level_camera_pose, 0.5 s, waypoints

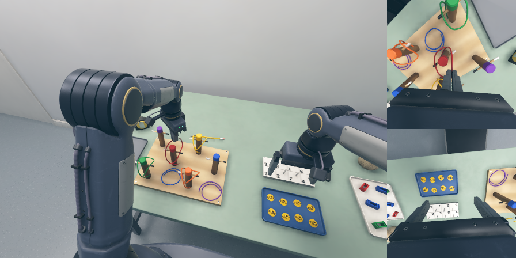R 295 496 285, 0 100 0, -97 0 24, 110. L -76 555 487, 0 100 0, -58 0 81, 3. Base. Head 14 46. Camera 1505, 0 72 69, 100 0 0
R574624321500600500403500524110 L481639372500600500442500581003 B500500500 E500500

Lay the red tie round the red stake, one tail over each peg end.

L481647376500600500489500599000 B501500500 E498497
